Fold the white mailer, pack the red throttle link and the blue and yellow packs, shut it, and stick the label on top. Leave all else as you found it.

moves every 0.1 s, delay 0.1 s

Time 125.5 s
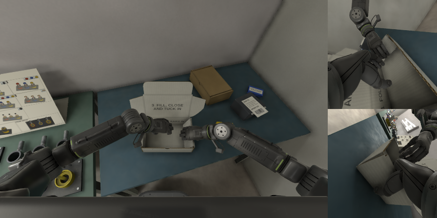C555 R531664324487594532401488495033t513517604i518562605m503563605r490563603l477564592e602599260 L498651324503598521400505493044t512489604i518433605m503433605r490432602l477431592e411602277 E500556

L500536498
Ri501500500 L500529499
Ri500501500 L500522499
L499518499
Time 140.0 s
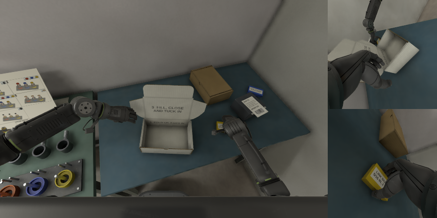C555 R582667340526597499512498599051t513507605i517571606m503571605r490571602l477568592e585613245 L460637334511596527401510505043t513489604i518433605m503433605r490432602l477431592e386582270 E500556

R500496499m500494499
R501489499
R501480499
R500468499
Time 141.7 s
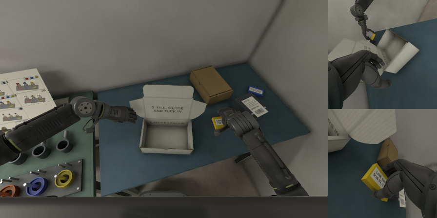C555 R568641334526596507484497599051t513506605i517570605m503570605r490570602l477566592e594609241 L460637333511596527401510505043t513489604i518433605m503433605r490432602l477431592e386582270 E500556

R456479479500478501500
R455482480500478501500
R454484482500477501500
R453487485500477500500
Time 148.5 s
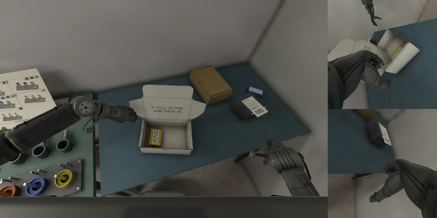C555 R612650298522597488552498585075t513495605i518583605m503583605r490583602l477583588e594600208 L460637334511596527401510505043t513489604i518433605m503433605r490432602l477431592e386582270 E500556

R547505489499522499500
R548505489499523500500
R548505489500523500500
R548504489500523500500
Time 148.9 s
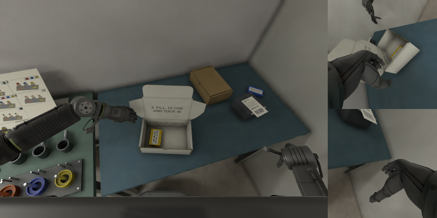C555 R629651295518597482574499568075t513495605i518583605m503583605r490583602l477583588e594602211 L460637334511596527401510505043t513489604i518433605m503433605r490432602l477431592e386582270 E500556

R548503488500522499500
R548503488500522499500e507503519
R547504488500522499500
R545503490499521500500
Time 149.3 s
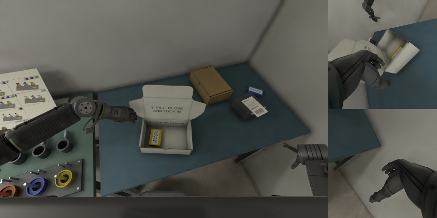C555 R646652290513597478589498545075t513495605i518583605m503583605r490583602l477583588e595604216 L460637334511596527401510505043t513489604i518433605m503433605r490432602l477431592e386582270 E500556

R531502492500515500500
hold
hold
hold
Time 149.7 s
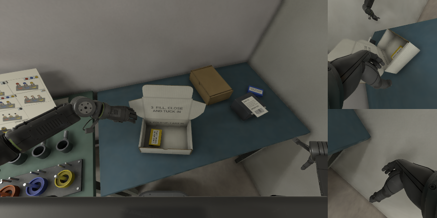C555 R655653288509597477595499530075t513495605i518583605m503583605r490583602l477583588e597604222 L460637334511596527401510505043t513489604i518433605m503433605r490432602l477431592e386582270 E500556

hold
hold
B499495506
B498488516
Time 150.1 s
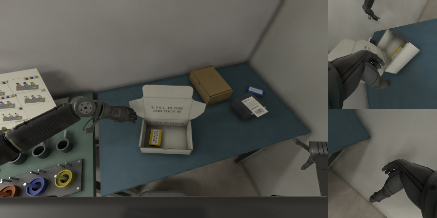C555 R656653288509597477595498530075t513495605i518583605m503583605r490583602l477583588e597604222 L460637334511596527401510505043t513489604i518433605m503433605r490432602l477431592e386582270 E500556

B498478528
B497470538
B497462548
B496455557
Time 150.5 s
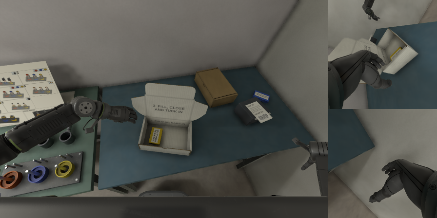C555 R656653288509597477595498530075t513495605i518583605m503583605r490583602l477583588e596604221 L460637334511596527401510505043t513489604i518433605m503433605r490432602l477431592e386582272 E500556

B496449565
B496445571
B496442575
B496440577
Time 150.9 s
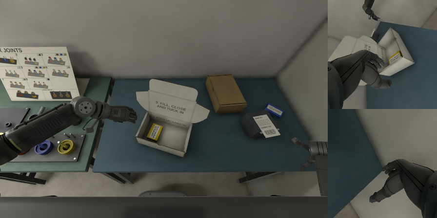C555 R656653288509597477595498530075t513495605i518583605m503583605r490583602l477583588e594604221 L460637334511596527401510505043t513489604i518433605m503433605r490432602l477431592e384582274 E500556

B496439578
B497440577
R500500500 B497442574
B496446570
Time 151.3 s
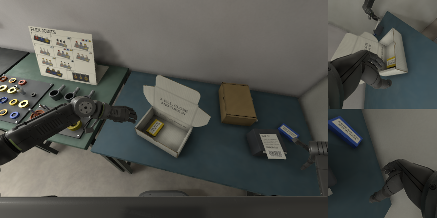C555 R655653288509597477595498530075t513495605i518583605m503583605r490583602l477583588e593604221 L460637334511596527401510505043t513489604i518433605m503433605r490432602l477431592e384582274 E500556

B496450564
B496456556
B497463547
B497471538
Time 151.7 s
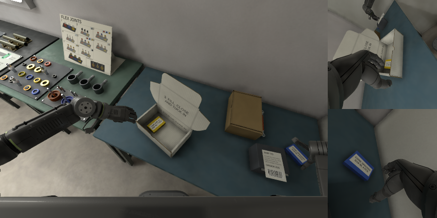C555 R655653288509597476595498530075t513495605i518583605m503583605r490583602l477583588e594604222 L459637334511596527401510505043t513489604i518433605m503433605r490432602l477431592e384582273 E500556

B498479527
B499488515
hold
hold
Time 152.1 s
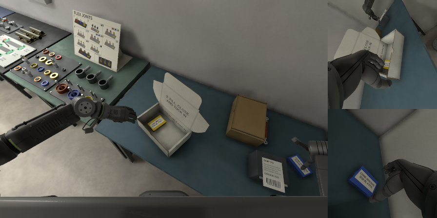C555 R655654288509597476595498530075t513495605i518583605m503583605r490583602l477583588e596604223 L459637334511596527401510505043t513489604i518433605m503433605r490432602l477431592e385582270 E500556

hold
hold
hold
hold
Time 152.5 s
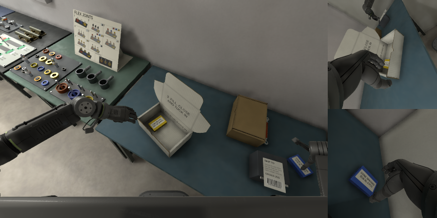C555 R656653288509597476595498530075t513495605i518583605m503583605r490583602l477583588e597604222 L460637334511596527401510505043t513489604i518433605m503433605r490432602l477431592e386582270 E500556

hold
hold
R498487502
R498480505500499500500
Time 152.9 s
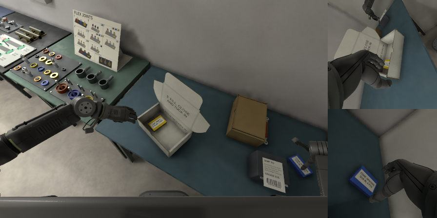C555 R655653288509597476595498530075t513495605i518583605m503583605r490583602l477583588e597604222 L460637334511596527401510505043t513489604i518433605m503433605r490432602l477431592e386582270 E500556

R498491505
R498510504499499500500
R498515502
hold
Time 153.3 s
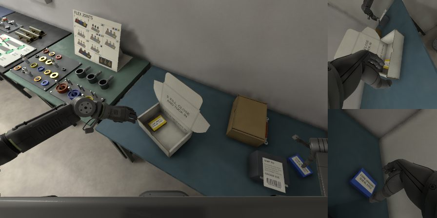C555 R655652290509597476595499531075t513495605i518583605m503583605r490583602l477583588e597604224 L460637334511596527401510505043t513489604i518433605m503433605r490432602l477431592e386582270 E500556

R499502500
hold
hold
R500516499
R500532499t500502500i500497500m500498500r500497500l500488504
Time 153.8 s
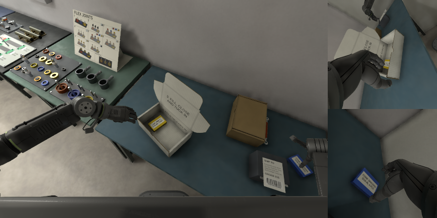C555 R655653290510597476595498531075t513495605i518583605m503583605r490583602l477583588e597604224 L460637334511596527401510505043t513489604i518433605m503433605r490432602l477431592e386582270 E500556

R500537499t500505500i500495500m500496500r500495500l500486504
R499530500i500495500m500495500r500495500l500488502
R499518499t500504500i500495500m500495500r500495500l500494500
R499509499t500504500i500495500m500495500r500495500l500495500
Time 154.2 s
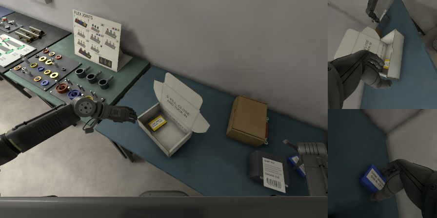C555 R655664290509596475595499531067t513500605i517578605m503579605r490579602l477570592e595607227 L460637334511596527401510505043t513489604i518433605m503433605r490432602l477431592e386582270 E500556

Rt500504500i500495500m500495500r500495500l500494500
Rt500504500i500495500m500495500r500495500l500494500
Rt500504500i500495500m500495500r500495500l500494500
Rt500504500i500495500m500495500r500495500l500494500
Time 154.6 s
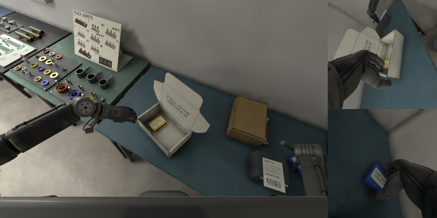C555 R655667290509597476595498531056t513504605i517572605m503573605r490572602l477563592e594607228 L460637334511596527401510505043t513489604i518433605m503433605r490432602l477431592e386582270 E500556

Rt500499500i501500500m500495500r500499500l500495500
Rt500503500i500499500m500499500l500508500
Rt500510500i500496500r500499500
Rt500516499i500493500m500498499r500498500
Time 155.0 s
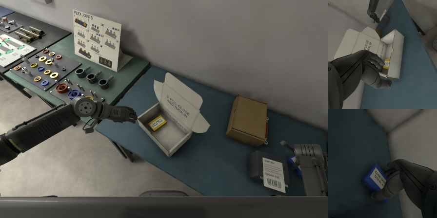C555 R655667290510597476595498531054t513503605i518571605m503570606r490570602l476559592e594607228 L460637334511596527401510505043t513489604i518433605m503433605r490432602l477431592e386582270 E500556

Rt500516499i500492500m500496499
Rt500516499i500490499m500494499l501500500
R500498499l500499500
R500496499r500497500
R500488499
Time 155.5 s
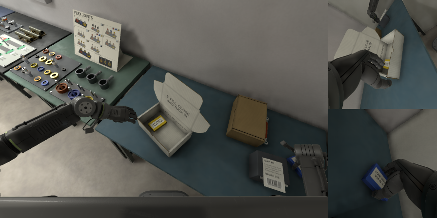C555 R655667290510597476595498531051t513506605i518570605m503570605r490570602l477566592e594607228 L460637334511596527401510505043t513489604i518433605m503433605r490432602l477431592e386582270 E500556

R500480499
R500469499e509492491
R499462499
R499470499
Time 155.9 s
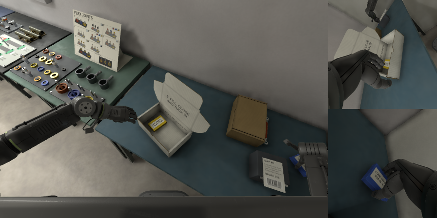C555 R655660290510597476595498531051t513506605i518569605m503570605r490569602l477566592e595606226 L460637334511596527401510505043t513489604i518433605m503433605r490432602l477431592e386582270 E500556

hold
hold
hold
hold
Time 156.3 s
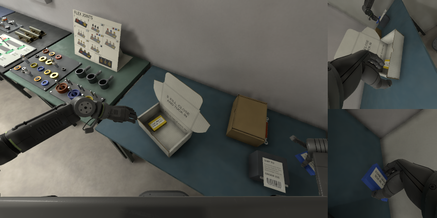C555 R655653290510597476595498531051t513506605i518569605m503570605r490569602l477566592e597604224 L460637334511596527401510505043t513489604i518433605m503433605r490432602l477431592e386582270 E500556

R491489495507495500500
R481479491513490499500
R471475487516486498500
R464478485517485498500
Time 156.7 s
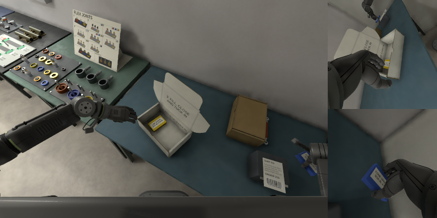C555 R651649289512598486592495538051t513506605i518569605m503570605r490569602l477566592e595604218 L460637333511596527401510505043t513489604i518433605m503433605r490432602l477431592e386582270 E500556

R460482485516485497500
R457484486516484497500
R455486487515484496500e465487454
R453487488515484495500e462485456
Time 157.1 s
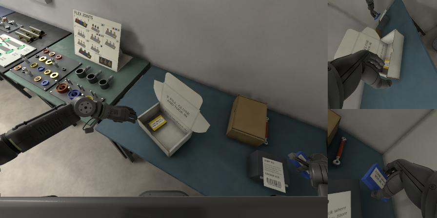C555 R637642285516598508583482553051t513506605i518569605m503570605r489569602l477566592e585601201 L460637334511596527401510505043t513489604i518433605m503433605r490432602l477431592e386582270 E500556

R450489489514483494500e459485461
R447490490514483493500e455485466
R444491493513482492500
R442492495511482491500t499517498m501495499
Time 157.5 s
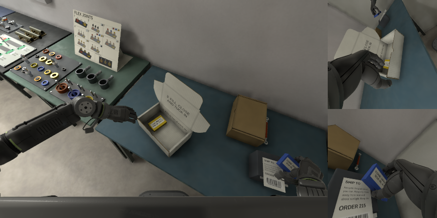C555 R619638283521594528569466564051t513506605i518569605m503570605r489569602l477566592e570596187 L460637334511596527401510505043t513489604i518433605m503433605r490432602l477431592e386582270 E500556

R440493497509482490500
R439494500508482489500e457486485
R438495503507481489500e466486488
R436496506506481489500e472487491
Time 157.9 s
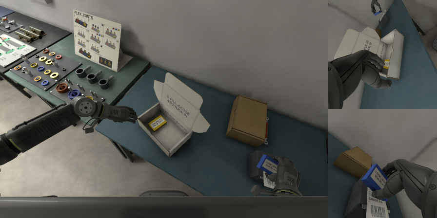C555 R598635283526587543548450572051t513506604i518569605m504570605r489570602l477566592e553592180 L460637334511596527401510505043t513489604i518433605m503433605r490432602l477431592e386582270 E500556

R436497509503481489500e476490495
R436498512501481489500e482494498
R436499515498480489500e497498499
R437500518497480489500e519505501
